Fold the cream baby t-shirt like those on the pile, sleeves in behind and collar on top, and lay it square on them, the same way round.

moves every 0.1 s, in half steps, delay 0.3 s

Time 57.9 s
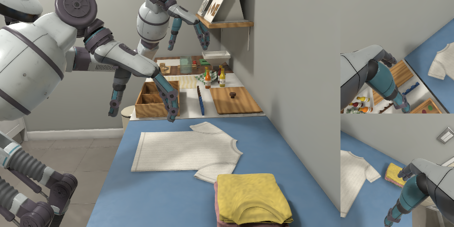C522 R482560405500600500598500481119t521487652i530630654m506630655e379569352 L517545547501600500402501518119t521514652i530370654m506370654e457576622

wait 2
R501502506502498501500
R501504513504498501500
R501508520506496502500e500500500
R503510525509494501500e500498500
R504512534511492502500e502498501
R502514544515490503500e503502502
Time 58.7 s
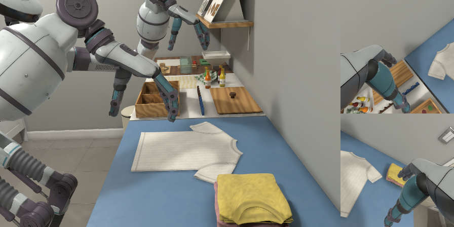C522 R482561407499600503598501483119t521487652i530630654m506630655e380570353 L517546547501600500402501518119t521514652i530370654m506370654e457576622

R502516552517488504500e504500501
R500518559521486504500e503502502
R500518567523486505500e505504503
R495516573527486506500e505500503
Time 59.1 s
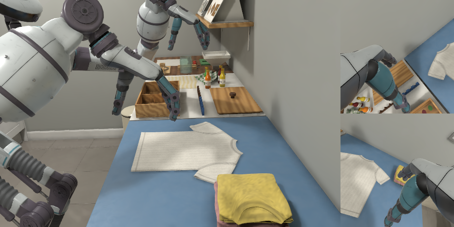C522 R482564416497599511599505490119t521487652i530630654m506630655e380569353 L517546547501600500402501518119t521514652i530370654m506370654e457576622

R493518581531486508500e506500502
R489514586534486510500e506500502
R487510589537486512500e507504504
R482506593541486514500e507504504
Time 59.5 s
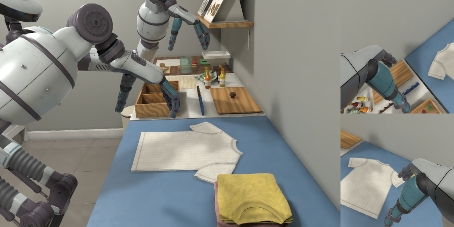C522 R481567431490596528600510501119t521487652i530630654m506630655e382570353 L517546547501600500402501518119t521514652i530370654m506370654e457576622

R480502597544488517500e507504504
R476496599546490518500e508502503
R476488596548492522500e508502503
R475482593550494525500e508502503
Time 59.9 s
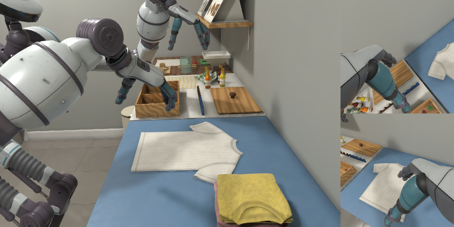C522 R478568451477584550597518515119t521487652i530630654m506630655e384570355 L517546547501600500402501518119t521514652i530370654m506370654e457576622

R477474590554496528500e507504504
R479468584556500532500e506508506
R486464577557502537500e507506504
R493462569557506541500e508504505
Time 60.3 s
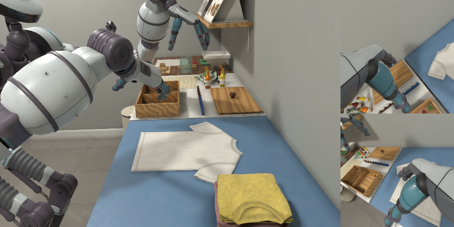C522 R472564472462558572593526527119t521487652i530630654m506630655e386570356 L517546547501600500402501518119t521514652i530370654m506370654e457576622

R504458560556508546500e509502504
R515458550555512548500e510504507
R527462539554516552500e510506507
R540470531551518557500e510506507
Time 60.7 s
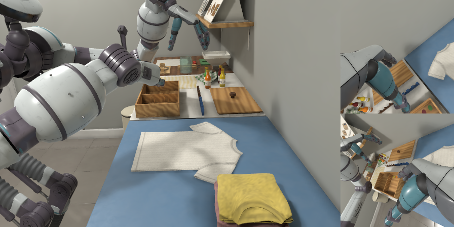C522 R470554487454515588584539537119t521487652i530630654m506630655e388571357 L517545547501600500402501518119t521514652i530370654m506370654e457576622

R552480519549522560500e510504507
R563492513547524564500e510502507
R572508506545526567500e509500504
R573520505541526572500e515496507
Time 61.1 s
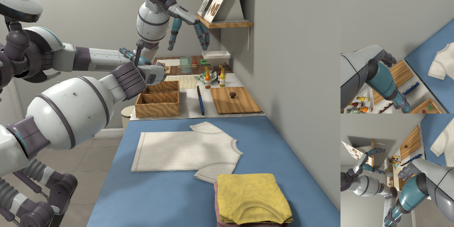C522 R478545494468467589571554545119t521486652i530630654m506630655e391571358 L517545547501600500402501518119t521514652i530370654m506370654e457576622

R568524513538524577500e519490508
R550520530535520582500e527474510
R529514550533516588500e536460514
R507516566530512593500
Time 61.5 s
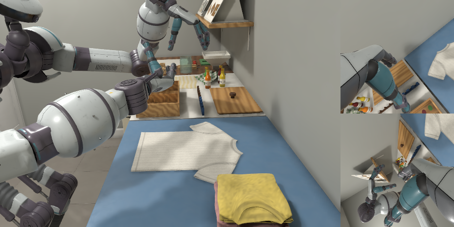C522 R494546495507436576548569554119t521486652i530630654m506630655e394571360 L517546547501600500402501518119t521514652i530370654m506370654e457576622

R492526571528510597500
R486540562523510596500
R493552541519516591500e536436521
R506558516515522586500e530446520
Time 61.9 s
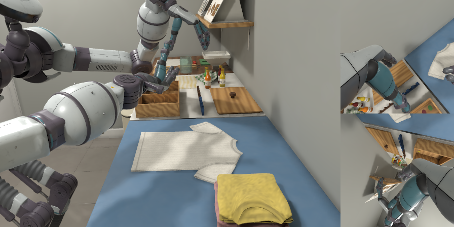C522 R499550507554441560505573568119t521486652i530630654m506630655e402562364 L517545547501600500402501518119t521514652i530370654m506370654e457576622

R522562493514526581500e522456514
R531558477513530575500e518462512
R533554467511532571500e516470513
R525554466512532570500e514476511
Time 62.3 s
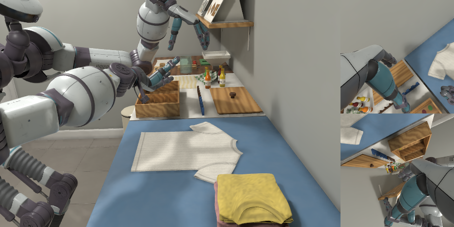C522 R501564511587479544474556579119t521486652i530630654m506630654e408553367 L517546547501600500402501518119t521514652i530370654m506370654e457576622

R513550468511532567500e514480511
R501550472511530564500
R492546476509530563500
R484542480510528561500
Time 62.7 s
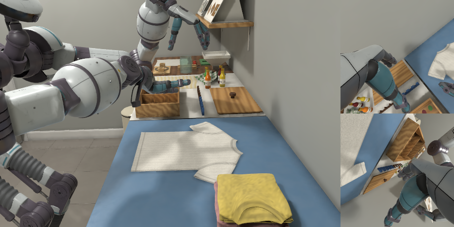C522 R507577503595522523471534589119t521486652i530630654m506630655e411549369 L517546547501600500402501518119t521514652i530370654m506370654e457576622

R478536483508526560500
R471530486506524557500
R463522490506522554500
R461516494505520551500
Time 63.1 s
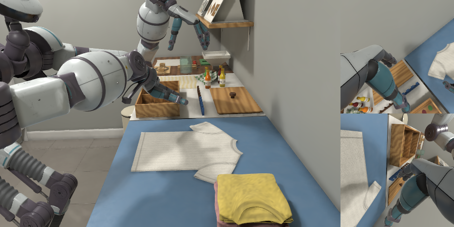C522 R504587498580559509478515596119t521486652i530630654m506630655e413546371 L517545547501600500402501518119t521514652i530370654m506370654e457576622

R460512495504518548500e509488508
R460508495504516545500e510484511
R461504498503514543500
R461498498503512540500
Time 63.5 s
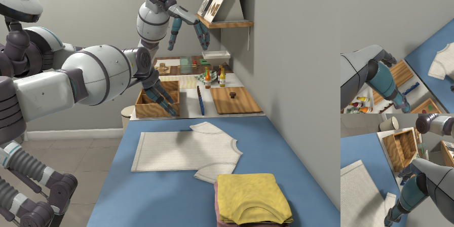C522 R495592497554584502488505599119t521486652i530630654m506630655e415544373 L517546547501600500402501518119t521514652i530370654m506370654e457576622

R462498499502512537500
R466494502500510533500e507488507
R467492503500508529500e506488506
R473490501500506526500e506490506
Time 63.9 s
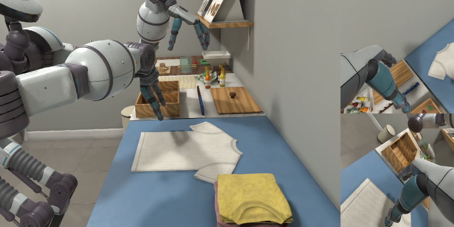C522 R486593496529596501496501600119t521486652i530630654m506630655e416543374 L517546547501600500402501518119t521514652i530370654m506370654e457576622

R476492501501506524500e506494506
R478492500501506520500
R483494501500504514500
R486494500500502512500
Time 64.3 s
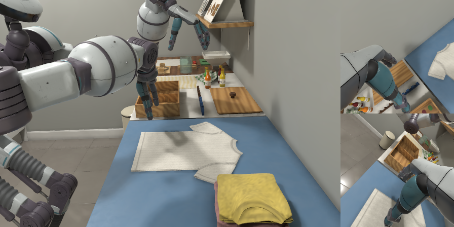C522 R479591497510600500501500600119t521486652i530630654m506630655e417540375 L517545547501600500402501518119t521514652i530370654m506370654e457576622

R490494501499502509500
hold
R497500501501500503500
hold
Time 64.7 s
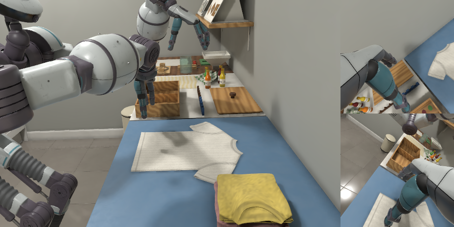C522 R475590497501600500503500600119t521486652i530630654m506630655e417540375 L517545547501600500402501518119t521514652i530370654m506370654e457576622

R500500500
hold
hold
L501502496502504501500
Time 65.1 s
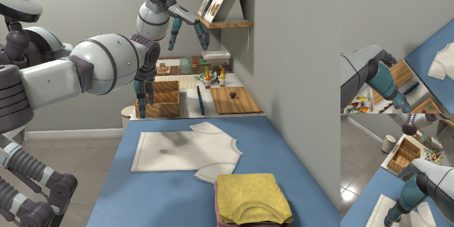C522 R475590497500600500503500600119t521486652i530630654m506630655e417540375 L517546547501600500402501518119t521513652i530370654m506370654e457576622

L502508487503510502500e502496497
L503516473507522504500e503490499
L505526463510532507500e504484501
L506534451512544508500e506480499
L507542442513552509500e506476499
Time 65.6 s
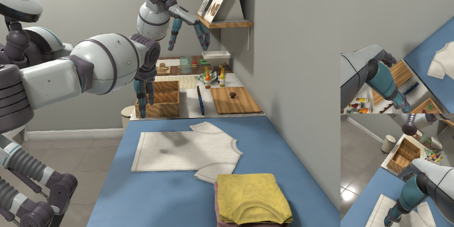C522 R475590497500600500503500600119t521486652i530630654m506630655e417540375 L517547546500600502403499523119t521514652i530370654m506370654e458575621

L505550437512560510500e507472497
L505558434508564513500e506466502
L505564437506568513500e506466502
L508566441501566513500e504468501
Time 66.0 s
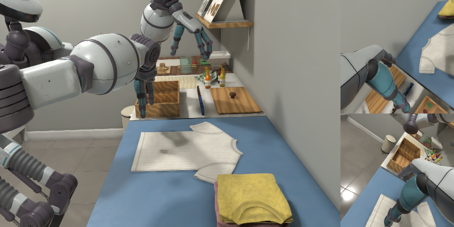C522 R475590497500600500503500600119t521486652i530630654m506630655e417540375 L518554536496599513415490552119t521514652i530370654m506370654e459570621

L509568446495564511500e503466502
L512566453491560511500e501462506
L515564462487554508500e501464506
L520558470484546506500e499468504
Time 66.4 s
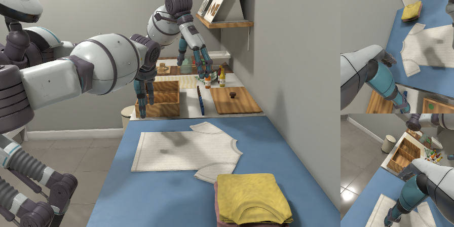C522 R475590497500600500503500600119t521486652i530630654m506630655e417540375 L519567523495598520449480584119t521514652i530370654m506370654e461562620

L524554478481538504500e497472508
L529548485480532501500e497470508
L529542492482524498500e496474509
L528534497483518496500e497476508
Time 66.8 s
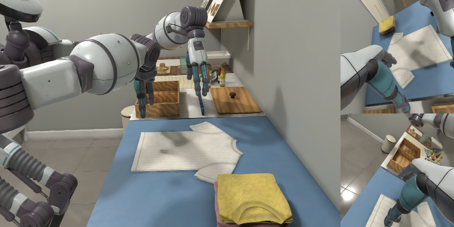C522 R475590497500600500503500600119t521486652i530630654m506630655e417540375 L523580515496599515484484597119t521514652i530370654m506370654e461555620

L526526500486512496500e499480504
L522518503489508498500e497484505
L517512504492504497500e497490505
L509506501e498494503
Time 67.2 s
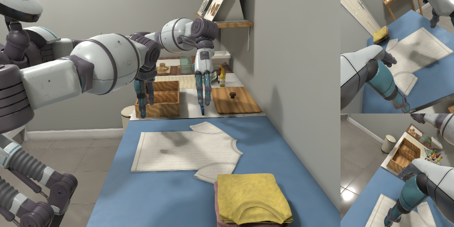C522 R475590497500600500503500600119t521486652i530630654m506630655e417540375 L529588513498600504501496600119t521514652i530370654m506370654e461550621

hold
L500500500
hold
hold
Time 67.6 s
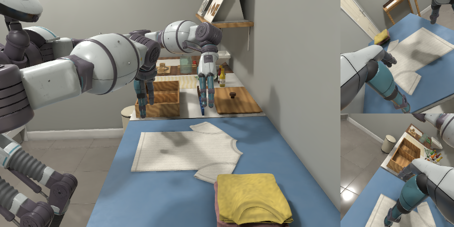C522 R475590497500600500503500600119t521486652i530630654m506630655e417540375 L531590513500600500503500600119t521514652i530370654m506370654e461549621

R500508500t500503501i500497501m500497500 L500508500t500497501i500503501m500503500
R500516500t500506501i500494501m500493500 L501516498t500494501i500506501m500507500
R498522499t500509501i500491501m500490500 L501524498t500491501i500509501m500510500
R498524499t500510500i500490500m500490500 L501524498t500490500i500510500m500510500
R497528501t500510500i500490500m500490500 L499528497t500490500i500510500m500510500
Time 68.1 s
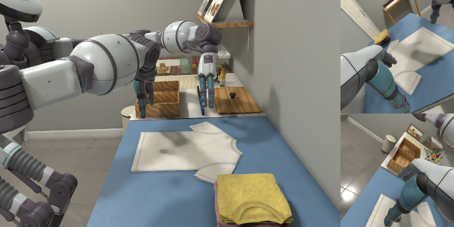C522 R475592497500600500503500600117t522489653i530626655m506627654e417541375 L531592513500600500503500600117t522511653i530374655m506373654e461550622

R499530502t500510500i500490500m500489500e502510501 L498530496t500490500i500510500m500511500
R499532502t500511500i500490500m500489500e502510501 L498532496t500489500i500510500m500511500
R500532500t500511500i500490500m500489500e500508500 L499532497t500489500i500510500m500511500
R497534501t500511500i500489500m500489500 L501534498t500489500i500511500m500511500
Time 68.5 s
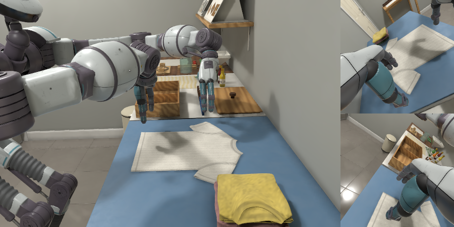C522 R474597497500600500503500600090t522502653i530613655m506614654e417544375 L531597513500600500503500600091t522498653i530387655m506386654e461553621

R497534501t500511500i500489500m500489500 L501534496t500489500i500511500m500511500
R497534501t500510500i500489500m500489500 L501534496t500490500i500511500m500511500
R498530499t500509500i500489500m500489500 L501532496t500491500i500511500m500511500
R498528499t500509500i500489500m500489500 L499530497t500491500i500506500m500505500e500508500
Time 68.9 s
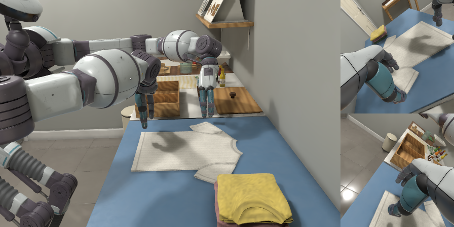C522 R474604497500600500503500600063t522516653i530599655m506599655e418546375 L531604512500600500503500600063t522484653i530401655m506401654e461556621

R500526500t500509500i500494500m500495500 L499526497t500492500i500506500m500505500e500504500
R499524502t500508500i500495500m500495500 L499520497t500499500m500502500
R499518502t500505499i500493499m500497499 L498518499t501490498i500511498m500507499
R498512499t500499500i500498500m500499500 L500512500t500499500i500501500m500502500
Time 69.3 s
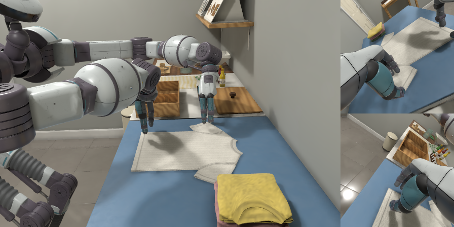C522 R474610497500600500503500600039t522527653i530586655m506587655e417550375 L531610511500600500503500600042t522473653i530411655m506410654e461558621

Rt500501500m500499500 L500504500t500497500i500501500m500501500
R500500500t500506499i500497499m500498500 Lt499502501i500496501
Rt501516496i500491497m500495498 Li500498500
Rt500499500i500501500m500501500
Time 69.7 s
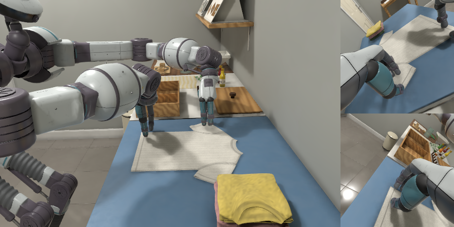C522 R474613497500600500503500600033t522530653i530583655m506585654e417551375 L532613511500600500503500600034t522469653i530416655m506414654e461559621

R500502500t499495501i500505501m500502500 L502502501
R500506500t499492502m500502501 L500506500
R499508497 L500508500
R499510497 L500510500
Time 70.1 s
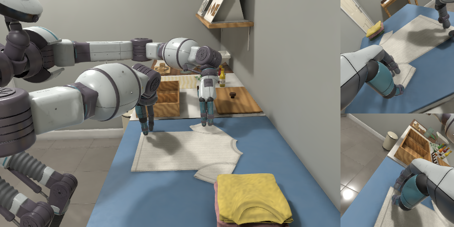C522 R474613497500600500503500600026t522535652i530581654m506583654e418551375 L531613511500600500503500600035t521470653i530414655m506414654e461559621

R501508498 L500510500
R500508500e500496500 L500508500
L500504500
hold
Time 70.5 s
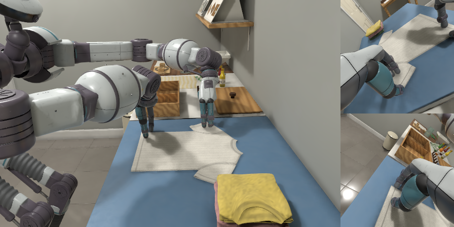C522 R474614497500600500503500600030t521533653i530583654m506584654e417552375 L531615511500600500503500600036t521470653i530414655m506414654e461560621

hold
Rm500501501
Rt501499501
R502504501496500499500 L501502498504500501500
R501506503490500501500 L499504497507500500500
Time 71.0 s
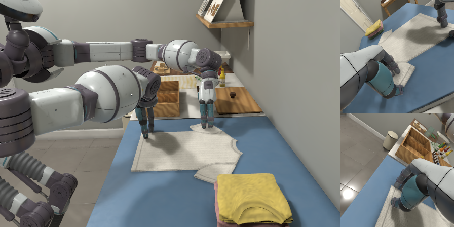C522 R474615497500600500503500600030t521533653i530583654m506583654e417551375 L531615511500600500503500600035t521470653i530414655m506414654e461560621

R499508504487500501500 L501504496510500499500
R499510504484500502500m499501501 L501506496513500499500
R501512503484500502500 L501508496513500499500
R502514501486500500500i501502501m499502501 L502510497512500500500
Rm500503501 Li501498501m500499501
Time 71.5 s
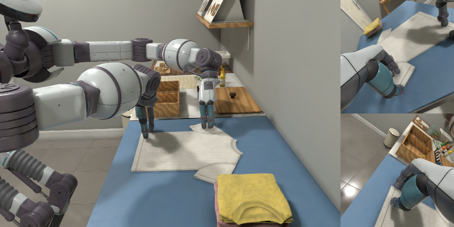C522 R474614497500600494503506600030t522532654i529583654m506583654e421548378 L531615511500600505503495600035t521470653i530415654m506414654e462558618

hold
Rt500501499i500503501
Li500497501m499498501
Ri500504502
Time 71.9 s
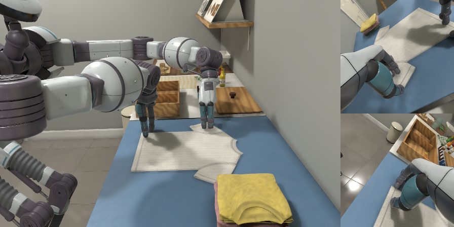C522 R474614498500599488504512599030t522532654i530582654m505583654e423546380 L531615510500599510503490599035t521470653i530415654m506415654e463557616

R501514496502500501500m500502501 L501512503497502501500
R500512493509500501500 L501510503493500500500i500496500m500498500
R500510493514498500500i500505501 L501508506490500501500
R499508494513498499500 L501506506488500500500m500498500
R499508497507500500500i500505500
